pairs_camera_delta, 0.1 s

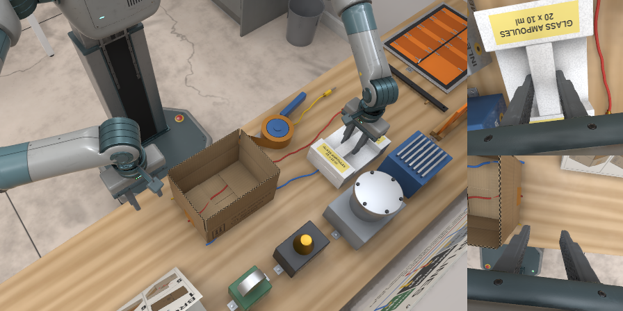R -211 103 901, -1 50 86, -80 51 -31, 50. L 370 -33 1167, -2 50 87, -62 -69 38, 36. Base. Camera 1053, 2 -50 -87

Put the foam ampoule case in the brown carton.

R: position x=+0 y=+0 z=+0 | L: position x=-2 y=-9 z=-17 grip=-35 | base forward=+0 left=+0 turn_left=+0.0
